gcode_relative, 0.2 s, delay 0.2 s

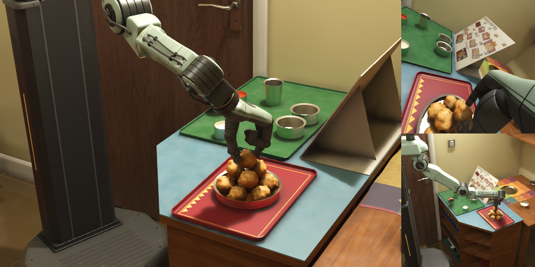R 733 72 114, 0 0 -100, 15 99 0, 21, tips 19 27 149, 20 83 150, 8 52 82, -14 50 72. Camera 1797 -844 861, -72 53 -44, 60 80 -3

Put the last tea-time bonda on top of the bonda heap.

G91 G1 X0.1 Y-0.1 Z4.4 A0.0 B0.0 C0.0 S25.4
M100 (thumb) -0.1 -2.9 0.3
M100 (index) 0.4 2.7 0.1
